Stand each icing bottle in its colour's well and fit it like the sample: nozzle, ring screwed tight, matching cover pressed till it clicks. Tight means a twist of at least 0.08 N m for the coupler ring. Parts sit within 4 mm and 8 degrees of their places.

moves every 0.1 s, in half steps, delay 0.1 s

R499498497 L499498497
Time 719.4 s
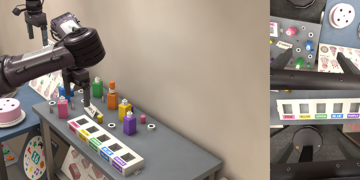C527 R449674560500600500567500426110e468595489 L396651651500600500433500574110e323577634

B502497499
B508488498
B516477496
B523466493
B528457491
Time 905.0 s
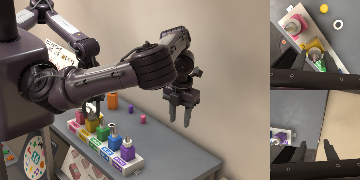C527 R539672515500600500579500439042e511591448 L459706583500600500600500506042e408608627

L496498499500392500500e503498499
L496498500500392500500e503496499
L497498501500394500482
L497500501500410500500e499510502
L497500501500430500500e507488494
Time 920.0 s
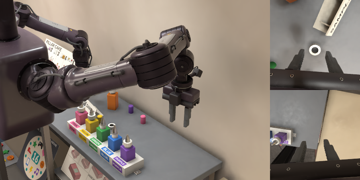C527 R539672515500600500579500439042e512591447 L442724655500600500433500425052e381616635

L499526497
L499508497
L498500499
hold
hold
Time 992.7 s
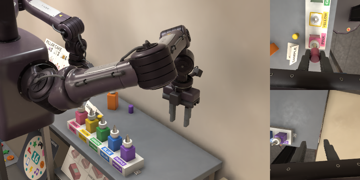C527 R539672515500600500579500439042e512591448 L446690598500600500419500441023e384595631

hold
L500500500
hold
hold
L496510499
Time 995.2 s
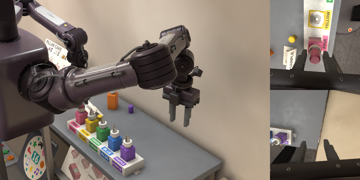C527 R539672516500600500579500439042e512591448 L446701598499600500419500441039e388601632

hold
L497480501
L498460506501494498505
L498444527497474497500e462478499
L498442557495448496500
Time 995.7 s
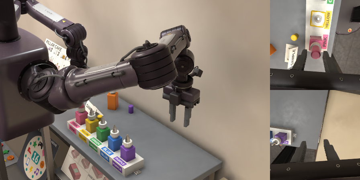C527 R539672515500600500579500439042e512591448 L446696599500600500422500437039e386599631

L502470592495426492500
L503506618493412489500
L502526629496406488500
L504534627498406489500
L503538625500406487500e486528503
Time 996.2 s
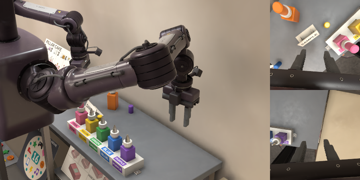C527 R539672516500600500579500439042e512591448 L447693628510599499488500401044e370603633

L504540623505404487500e497520503
L504540621507404488500
L504542621509406488500
L506546622512406492500
L506546622514406492500
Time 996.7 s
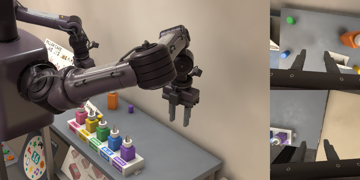C527 R539672516500600500579500439042e511591448 L449705663515598515571500430044e369610634

L508544616513408494500
L504542604512416496500
L505532574511438498500
L503518544509462499500
L504506518504482500500
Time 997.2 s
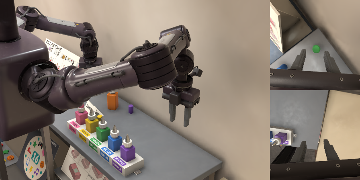C527 R539672516500600500579500439042e511591448 L450716690501595531600500496044e388619634

hold
L499498497503500499500
L499498497
hold
hold
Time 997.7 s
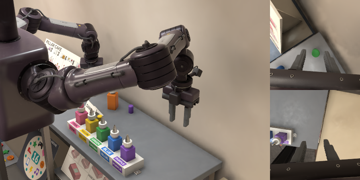C527 R539672516500600500579500439042e511591447 L450717692500594533600500501044e391621633

hold
L499498497
R498500495 L500498496
hold
R499498497 L499498497
hold
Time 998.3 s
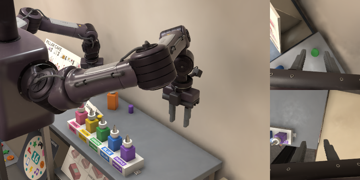C527 R539672515500600500579500439042e511591447 L450717691500594533600500501044e392621633

hold
L498518499
L499538497
L499548497e531524492
L501542498500500500471
L498526499
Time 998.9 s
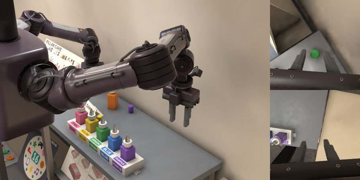C527 R539672515500600500579500439042e511591447 L451724692500595533600500501044e395624633

L496510499
hold
hold
hold
L499498497
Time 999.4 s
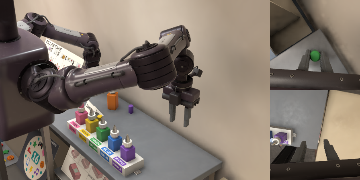C527 R539672515500600500579500439042e511591447 L451728692500595533600500501023e396626632

hold
hold
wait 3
L496496499
hold
hold
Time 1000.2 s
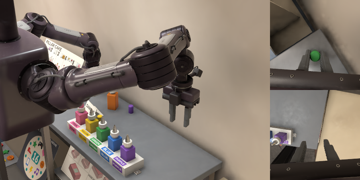C527 R539672515500600500579500439042e511591447 L451728692500595533600500501023e396626632

hold
L499472497
L499446497
L497434497
L497440497
L499462497
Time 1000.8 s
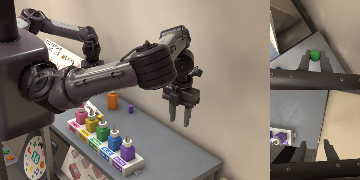C527 R539672515500600500579500439042e511591447 L451718692500594533600500501023e393621633

hold
hold
hold
L496498499
hold
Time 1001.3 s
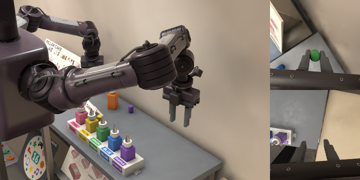C527 R539672515500600500579500439042e511591447 L451714692499595532600500501023e392619633

L498492489
L501482475
L507470445
L515462407
L518460383
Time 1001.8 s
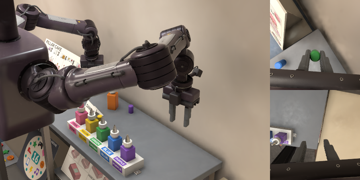C527 R539672515500600500579500439042e511591447 L451711686500595533600500501023e389617634

L518464370e501480498
L520466366e517478495
L522468365e536464490
L524470366e551450483
L522472365e563440474
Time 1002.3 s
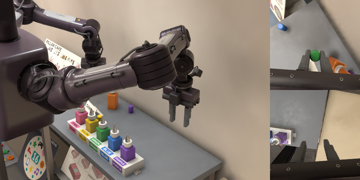C527 R539672515500600500579500439042e511591447 L457701651500594533600499501023e388609633

L520474365e573438465
L518474364e578440456
L519476362e584434439
L521476363e587434426
L520478365e582450422
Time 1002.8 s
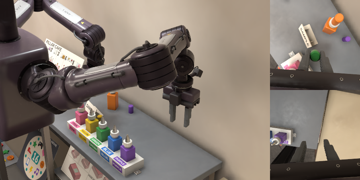C527 R539672515500600500579500439042e511591447 L463694614500594533600500501023e407592622

L520482365e577456413
L519486368e571470413
L517488372e564476408
L514496392e551486419
L507504428e537502447
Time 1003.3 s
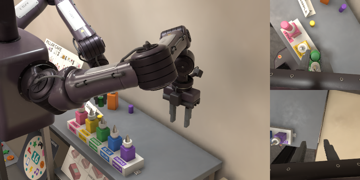C527 R539672515500600500579500439042e511591448 L469689578500594533600500501023e428580598

L503508463e520510475
L500504489
hold
L497498501
hold
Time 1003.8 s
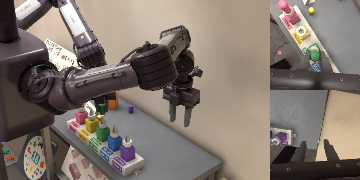C527 R539672515500600500579500439042e511591448 L471690567499595533600500501023e432581591

hold
hold
L497500501
L497500503
hold
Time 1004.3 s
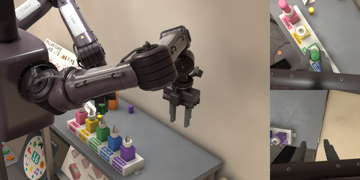C527 R539672515500600500579500439042e511591448 L471690567499595533600500501023e433581591

hold
hold
L496510500
L496522500
L497530501
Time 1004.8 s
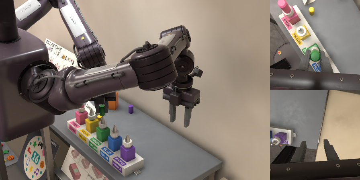C527 R539672515500600500579500439042e511591448 L471692567499595533600500501023e433581591

L497532501
L496528500
L496520499
L496514499
L496512500
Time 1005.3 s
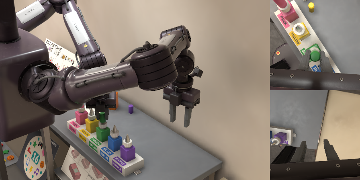C527 R539672515500600500579500439042e511591448 L471699567499595533600500501023e436586590

L497512501
L498510499
L498510499
hold
hold
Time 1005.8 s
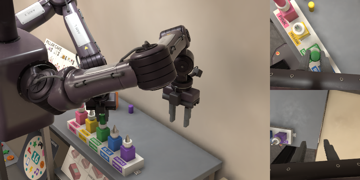C527 R539672515500600500579500439042e511591448 L471701568499594533600500501023e437588590

L497508501498500499517
L497506501
hold
hold
hold
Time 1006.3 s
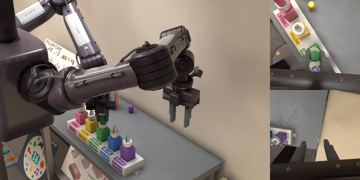C527 R539672515500600500579500439042e512591448 L471701567499595532600500501028e437588590

L496500499
hold
hold
hold
hold
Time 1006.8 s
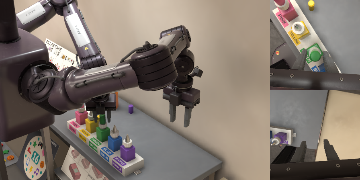C527 R539672515500600500579500439042e511591448 L471701567500595532600500501040e437588590

hold
hold
L497500503
hold
hold
hold
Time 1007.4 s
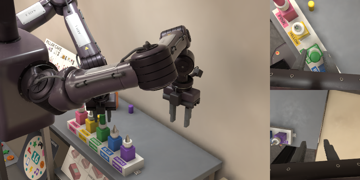C527 R539672515500600500579500439042e511591448 L471702568500595532600500501040e437588591

L496482499
L497464501500500500505
L494438515496494499500e468462516
L491424531492484499500
L483452568487474500500
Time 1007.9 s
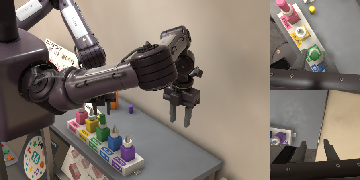C527 R539672515500600500579500439042e511591448 L471691570499595531600500505040e433583593

L480494601484468498500
L479526614482466496500
L479546609481466495500e437534577
L478562601483466494500e444552571
L483572587484466492500e449574569
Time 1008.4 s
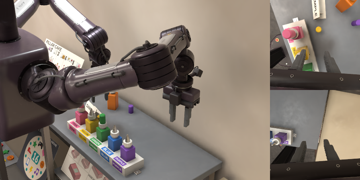C527 R539672516500600500579500439042e511591448 L466695597495599513594500535045e415585614

L485582565486466493500e459588559
L490586545488470493500e471588545
L494568523492478493500
L495544507496486494500
L499518497
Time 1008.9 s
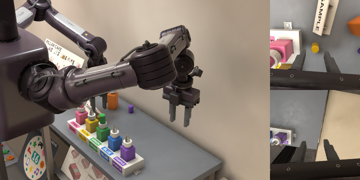C527 R539672515500600500579500439042e511591447 L463716611499600501581500558045e404605628

hold
L499498497
hold
L497500501498500499500
hold
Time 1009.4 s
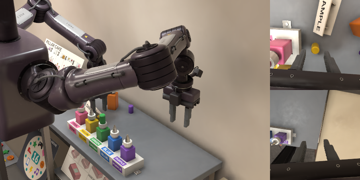C527 R539672515500600500579500439042e511591447 L464717610500600500581500559045e404607629

R496498500
R496498500
R496498500
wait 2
L498516499
L499536497
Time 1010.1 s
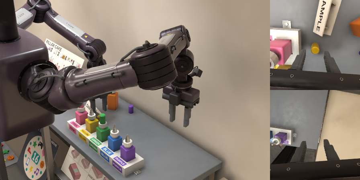C527 R539672515500600500579500439042e511591448 L464717610500600500580500559045e404607629

L499546497
L498542499500500500471e511542500
L497528501e506534500
L496512500e502514501
L498500499e505504498
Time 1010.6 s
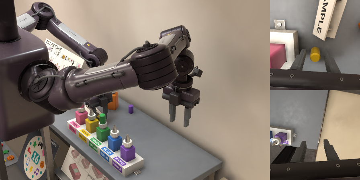C527 R539672515500600500579500439042e511591448 L464728610499600500580501559045e406615629

Le505502498
hold
hold
hold
hold
L498472499
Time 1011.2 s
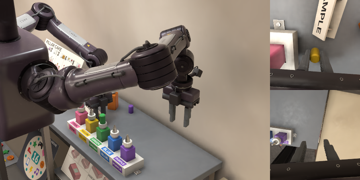C527 R539672515500600500579500439042e511591448 L464728610500600500580500559023e406615629

L498446499
L497436501
L496442499
L496464499
hold
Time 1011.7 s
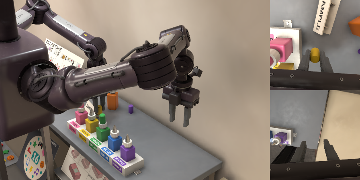C527 R539672515500600500579500439042e511591448 L464714610500600500580500559023e402609630

hold
hold
hold
hold
L496498499
hold
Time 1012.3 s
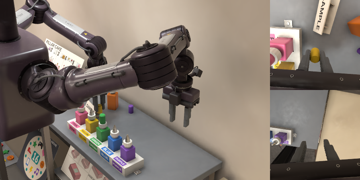C527 R539672515500600500579500439042e511591448 L464714610500600500580500559023e402608630

L498498499
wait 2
L498484499
L497466497
L492444480
L489426460e494462493
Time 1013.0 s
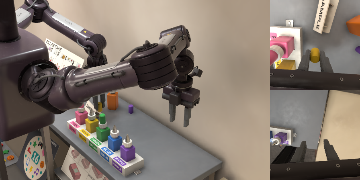C527 R539672515500600500579500439042e511591448 L464711610500600500580500559023e401606630

L484422434e502458488
L482428417
L479442411
L482458417e525468479
L486482439e525468477
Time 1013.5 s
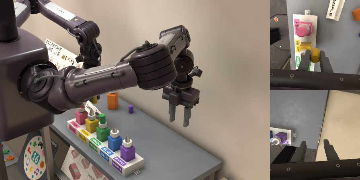C527 R539672515500600500579500439042e511591448 L460692592500600500580500559023e400597627

L491504467500500500500e520486486
L495508485
hold
hold
hold
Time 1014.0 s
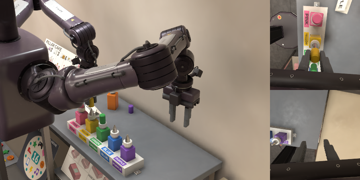C527 R539672515500600500579500439042e512591448 L459690583500600500580500559023e404593624

L496510500
L496522500
L497528501
L497532501
L497528501
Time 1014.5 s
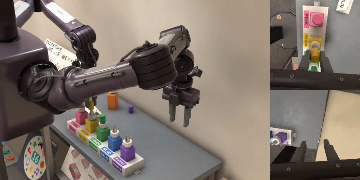C527 R539672515500600500579500439042e512591448 L458694583500600500580500559023e405595625

L496520500
L496514500
L496512499
L496516499
L499512502
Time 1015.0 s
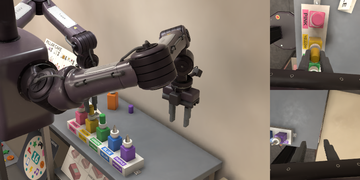C527 R539672515500600500579500439042e512591448 L458700583500600500580500559023e407598625

L497510501
hold
hold
hold
L496508500500500500517
L496506499
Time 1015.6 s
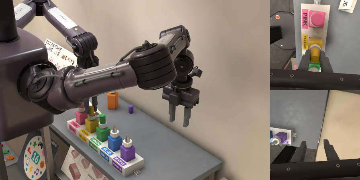C527 R539672515500600500579500439042e512591448 L458701583500600500580500559023e407599625

hold
hold
L497498501
hold
hold
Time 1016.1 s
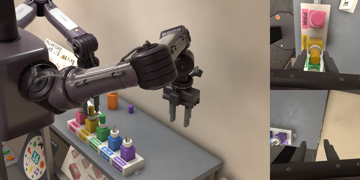C527 R539672515500600500579500439042e512591448 L458702583500600500580500559040e407599625

hold
hold
hold
hold
hold
L497498501
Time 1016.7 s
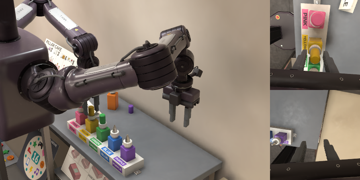C527 R539672515500600500579500439042e512591448 L458701583500600500580500559040e407599625

hold
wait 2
L497480501
L494460504500504500505e486474497
L485444529500530500500e461462503
L474442559500558500500e435458508
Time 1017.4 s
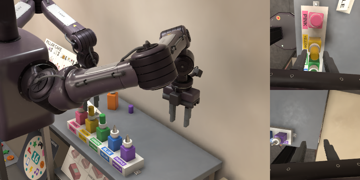C527 R539672515500600500579500439042e512591448 L458696584500600500583500556040e405596625

L462470586500576500500e423468512
L456502603500584500500e427488513
L455520609500588500500e433504514
L458528608500590500500e443510511
L459532606500590500500e452512508
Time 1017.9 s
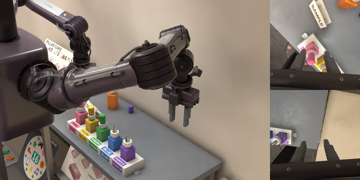C527 R539672516500600500579500439042e512591448 L448693610500600500599500484045e385590628

L457534606502592501500e461512507
L456534607503594499500e471510504
L457536606502592501500e479512505
L457538604500592500500e481530510
L457540604500592500500e482540513
